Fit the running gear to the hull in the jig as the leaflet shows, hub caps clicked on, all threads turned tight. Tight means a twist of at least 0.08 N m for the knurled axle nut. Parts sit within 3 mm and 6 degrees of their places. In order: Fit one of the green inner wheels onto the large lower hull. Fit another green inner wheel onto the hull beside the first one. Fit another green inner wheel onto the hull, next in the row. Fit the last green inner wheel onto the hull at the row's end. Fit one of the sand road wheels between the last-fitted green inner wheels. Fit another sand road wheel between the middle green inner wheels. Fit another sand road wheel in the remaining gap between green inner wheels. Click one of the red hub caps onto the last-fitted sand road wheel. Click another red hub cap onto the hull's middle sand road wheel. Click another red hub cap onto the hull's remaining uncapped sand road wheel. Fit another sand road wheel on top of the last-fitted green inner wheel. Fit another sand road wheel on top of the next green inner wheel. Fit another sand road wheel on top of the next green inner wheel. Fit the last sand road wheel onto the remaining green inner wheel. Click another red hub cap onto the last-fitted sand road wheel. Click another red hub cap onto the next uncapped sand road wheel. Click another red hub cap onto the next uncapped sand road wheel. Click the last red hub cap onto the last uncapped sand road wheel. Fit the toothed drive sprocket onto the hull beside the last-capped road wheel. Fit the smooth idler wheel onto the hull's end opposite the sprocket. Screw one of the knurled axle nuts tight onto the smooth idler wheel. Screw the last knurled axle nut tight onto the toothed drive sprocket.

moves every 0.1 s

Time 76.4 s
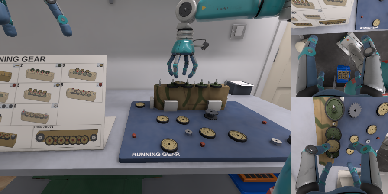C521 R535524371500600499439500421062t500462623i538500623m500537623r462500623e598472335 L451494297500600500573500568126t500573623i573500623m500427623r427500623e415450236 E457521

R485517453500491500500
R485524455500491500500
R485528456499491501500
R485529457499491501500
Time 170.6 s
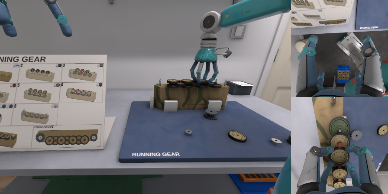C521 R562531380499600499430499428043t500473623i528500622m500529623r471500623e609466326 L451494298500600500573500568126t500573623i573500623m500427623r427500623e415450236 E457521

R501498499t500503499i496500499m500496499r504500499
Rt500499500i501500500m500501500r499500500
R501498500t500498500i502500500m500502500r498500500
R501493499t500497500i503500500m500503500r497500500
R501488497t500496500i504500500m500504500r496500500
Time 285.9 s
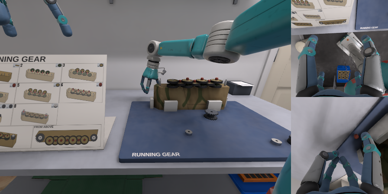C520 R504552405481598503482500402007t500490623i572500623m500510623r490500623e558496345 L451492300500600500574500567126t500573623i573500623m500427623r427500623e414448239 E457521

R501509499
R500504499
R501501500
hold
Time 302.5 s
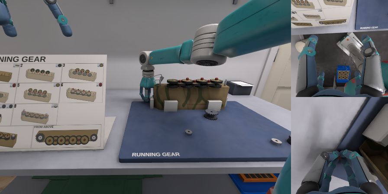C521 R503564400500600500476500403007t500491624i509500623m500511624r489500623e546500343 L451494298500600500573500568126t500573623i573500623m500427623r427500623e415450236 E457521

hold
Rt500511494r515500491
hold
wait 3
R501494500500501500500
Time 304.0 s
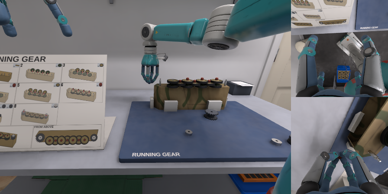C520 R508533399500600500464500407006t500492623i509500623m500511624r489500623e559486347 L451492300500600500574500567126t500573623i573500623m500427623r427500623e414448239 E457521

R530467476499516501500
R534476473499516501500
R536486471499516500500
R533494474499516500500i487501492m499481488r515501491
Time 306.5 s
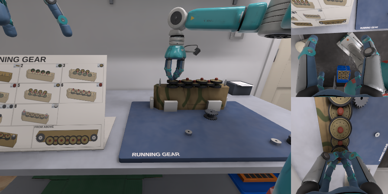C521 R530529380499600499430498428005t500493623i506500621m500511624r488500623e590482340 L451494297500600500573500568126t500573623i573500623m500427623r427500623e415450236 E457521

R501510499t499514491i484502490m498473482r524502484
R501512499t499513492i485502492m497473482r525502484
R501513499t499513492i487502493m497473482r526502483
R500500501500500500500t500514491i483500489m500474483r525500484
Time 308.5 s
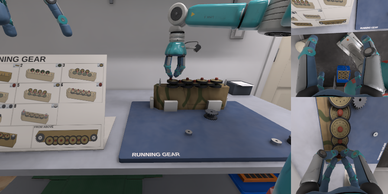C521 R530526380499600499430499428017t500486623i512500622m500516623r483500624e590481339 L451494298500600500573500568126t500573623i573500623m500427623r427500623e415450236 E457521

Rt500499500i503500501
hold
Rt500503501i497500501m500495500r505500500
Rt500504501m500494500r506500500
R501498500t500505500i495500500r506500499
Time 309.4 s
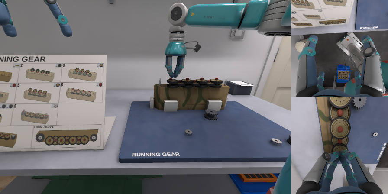C521 R530526380499600499430499428002t500493624i508500625m500508625r492500625e590481339 L451494298500600500573500568126t500573623i573500623m500427623r427500623e415450236 E457521

R501502499t500505497i493500496m500493496r508500496
R501503499t500506496i491500495m500491495r509500495
R501504499t500506497i492500496
R501506499m500492496
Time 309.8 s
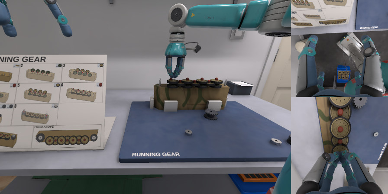C521 R530526380498600499430499428000t500493624i507500624m500507624r493500624e590481339 L451494297500600500573500568126t500573623i573500623m500427623r427500623e415450236 E457521

R501507500499500499500
R501499500500500500500
R501499499500500500500m500493496
Rt500505497
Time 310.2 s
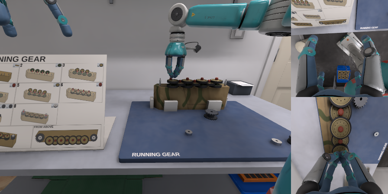C520 R532524381498600499429498429000t500493624i507500624m500507624r493500624e592479340 L451492300500600500574500567126t500573623i573500623m500427623r427500623e414448239 E457521

Rr508500496
hold
Ri493500496
Rr507500496
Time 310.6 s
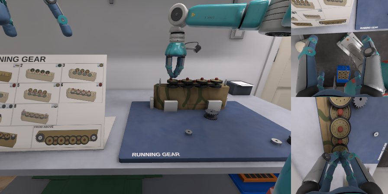C521 R530526380498600499430498428000t500493624i507500624m500507624r493500624e590481339 L451494298500600500573500568126t500573623i573500623m500427623r427500623e415450236 E457521

hold
R501501499499500499500
R501502499
R501503500t500504497
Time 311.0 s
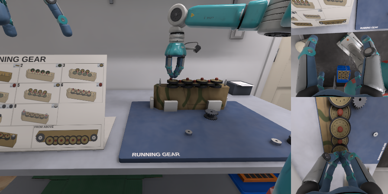C521 R530526380499600499430498428000t500493624i507500624m500507624r493500624e590481339 L451494297500600500573500568126t500573623i573500623m500427623r427500623e415450236 E457521

R501505500r507500497
R501506499
R501508499i494500497m500494497
R502509499r506500497
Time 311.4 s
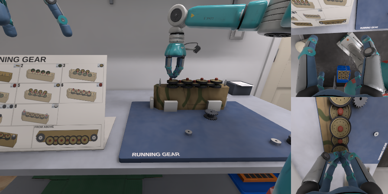C521 R530526380498600499430498428001t500493623i507500624m500507624r493500623e590481340 L451494298500600500573500568126t500573623i573500623m500427623r427500623e415450236 E457521

R502511499
hold
R501500501500500500500m500494497
R502499500499500499500
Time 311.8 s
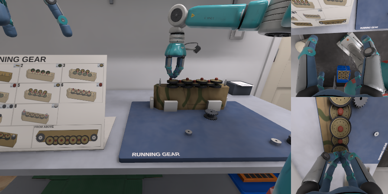C521 R530526380498600499430498428001t500493623i507500624m500507624r493500623e590481340 L451494298500600500573500568126t500573623i573500623m500427623r427500623e415450236 E457521

hold
Rt500504498
hold
hold
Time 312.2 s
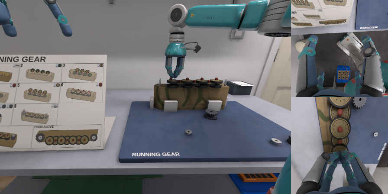C521 R530526380499600499430498428001t500493623i507500624m500507624r493500623e590481339 L451494298500600500573500568126t500573623i573500623m500427623r427500623e415450236 E457521

R500500500
hold
R501497499r505500498
R502493499
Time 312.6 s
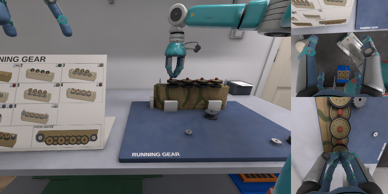C521 R530526380499600498430498428001t500493623i507500624m500507624r493500624e590481339 L451494298500600500573500568126t500573623i573500623m500427623r427500623e415450236 E457521

R501492499
Rt500503498
Ri495500497
hold
Rm500494497
R500498500t500501499i497500498m500497498r503500498
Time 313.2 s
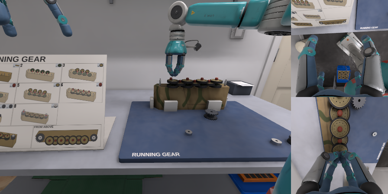C521 R530524379499600499430498428001t500493623i507500624m500507624r493500624e590480339 L451494297500600500573500568126t500573623i573500623m500427623r427500623e415450236 E457521

R499498501t500493499i506500499m500506499r493500499
R499498501t500484500i515500500m500515500r484500500
R499498501t500483500i516500500m500516500r482500500
R499498501t500489501r487500501
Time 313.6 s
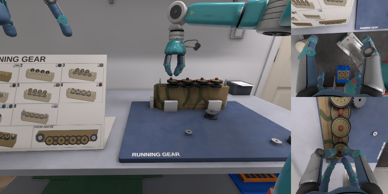C520 R531522382499600499429498429026t500479623i518500623m500518623r481500623e590478340 L451492300500600500574500567126t500573623i573500623m500427623r427500623e414448239 E457521

R498499501t500496500m500506500r494500500
Rt500500499i502500500
Rt500501500r501500500
Rr501500500
Rm500499500
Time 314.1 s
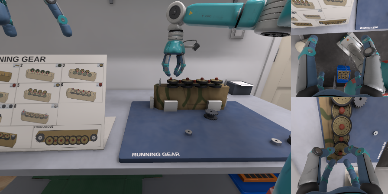C521 R529524381499600499430498428033t500476623i523500623m500523623r476500623e588481340 L451494298500600500573500568126t500573623i573500623m500427623r427500623e415450236 E457521

Rt500501500i499500500
hold
Rt500501500r501500500
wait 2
R500498499500496500500
R500499499500489500500
R500500499500484500500
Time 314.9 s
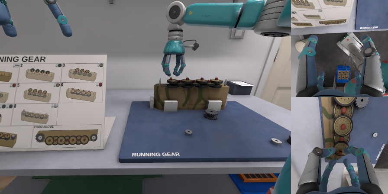C521 R529524380499600498436498423032t500477623i523500623m500523623r477500623e588481340 L451494298500600500573500568126t500573623i573500623m500427623r427500623e415450236 E457521

R500501499501483500500
R499501499501484500500
R500501499500484500500
R500502500500483500500
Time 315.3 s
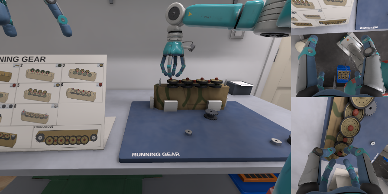C521 R528525380500600499454499411032t500477623i523500623m500523623r477500623e588481340 L451494298500600500573500568126t500573623i573500623m500427623r427500623e415450236 E457521

R500503500500483500500
R500503499500488500500
R500504499
R500504499
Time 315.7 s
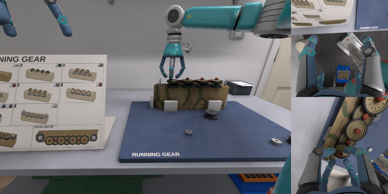C521 R528527380500600499474499404032t500477623i523500623m500523623r477500623e588482340 L451494297500600500573500568126t500573623i573500623m500427623r427500623e415450236 E457521

R501503499
R501502499
hold
hold
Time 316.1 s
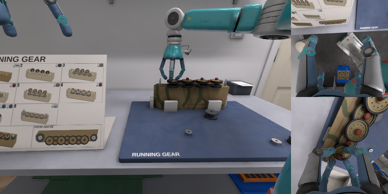C521 R528529380500600499473499404032t500477623i523500623m500523623r477500623e588482340 L451494298500600500573500568126t500573623i573500623m500427623r427500623e415450236 E457521

R500499500t500501500m500499500
Rt500503501m500498500
Rt500503501m500498500
Rt500503501m500498500
Rt500504500m500498500
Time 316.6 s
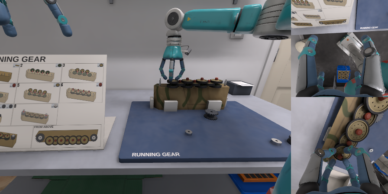C521 R528529380500600499473499404028t500480624i523500623m500521623r477500623e588482340 L451494298500600500573500568126t500573623i573500623m500427623r427500623e415450236 E457521

Rt500504500m500498500
Rt500504500m500498500
Rt500505500m500498500
Rm500497500
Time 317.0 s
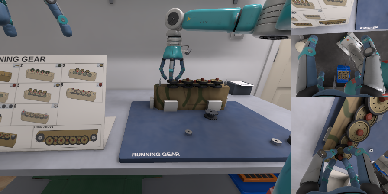C521 R528529380500600499473499404022t500484625i523500623m500519623r477500623e588482340 L451494298500600500573500568126t500573623i573500623m500427623r427500623e415450236 E457521

Rt500505500
Rm500497500
hold
Rt500505499m500497500
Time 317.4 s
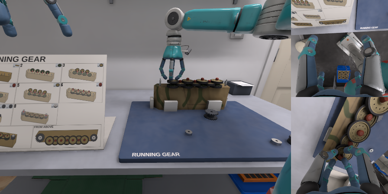C520 R530527382500600499472499404018t500485626i523500623m500516623r477500623e589480341 L451492300500600500574500567126t500573623i573500623m500427623r427500623e414448239 E457521

Rt500506499
Rt500507498m500497500
Rt500509496
Rt500511495m500497500
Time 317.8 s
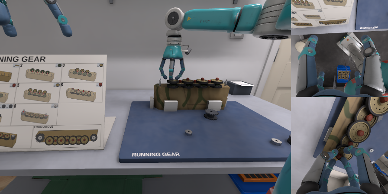C520 R530527382500600499472499404013t500487626i523500623m500513623r477500623e589480341 L451492300500600500574500567126t500573623i573500623m500427623r427500623e414448239 E457521

Rt500511495
Rt500511495m500497500
R500500496
Rt500511495
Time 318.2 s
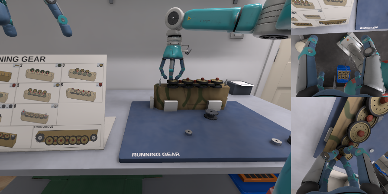C520 R530527383500600499472499404010t500488626i523500623m500511624r477500623e589480341 L451492300500600500574500567126t500573623i573500623m500427623r427500623e414448239 E457521

Rm500497500
Rt500509496
Rt500508496
hold
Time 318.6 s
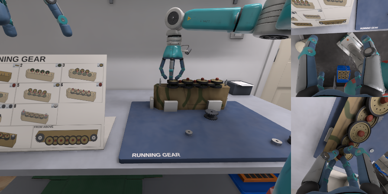C520 R530527382500600499472499404009t500488626i523500623m500511625r477500623e589480341 L451492300500600500574500567126t500573623i573500623m500427623r427500623e414448239 E457521

Rm500497499
Rm500496499
hold
Rm500495498
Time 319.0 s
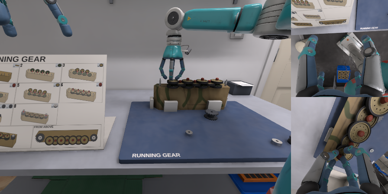C520 R530527382500600499472499404008t500488625i523500623m500510625r477500623e589480341 L451492300500600500574500567126t500573623i573500623m500427623r427500623e414448239 E457521

Rm500494497
hold
hold
hold
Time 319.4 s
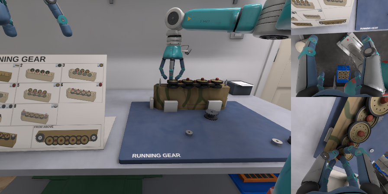C520 R530527382500600499472499404008t500488625i523500623m500509624r477500623e589480341 L451492300500600500574500567126t500573623i573500623m500427623r427500623e414448239 E457521

hold
hold
Rt500508496
hold
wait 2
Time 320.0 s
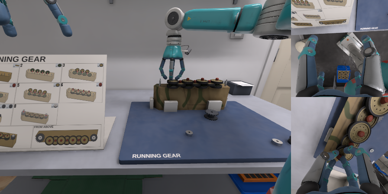C520 R530527382500600499472499404007t500489625i523500623m500510624r477500623e589480341 L451492300500600500574500567126t500573623i573500623m500427623r427500623e414448239 E457521

hold
hold
hold
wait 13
Rt500508496
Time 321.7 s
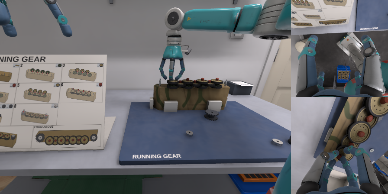C521 R528529380500600499473499404007t500489625i523500623m500510624r477500623e588482340 L451494298500600500573500568126t500573623i573500623m500427623r427500623e415450236 E457521

hold
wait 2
Rt500508496
hold
hold
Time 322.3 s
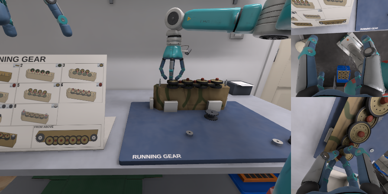C521 R528529380500600499473499404007t500489625i523500623m500510624r477500623e588482340 L451494298500600500573500568126t500573623i573500623m500427623r427500623e415450236 E457521

hold
hold
hold
hold
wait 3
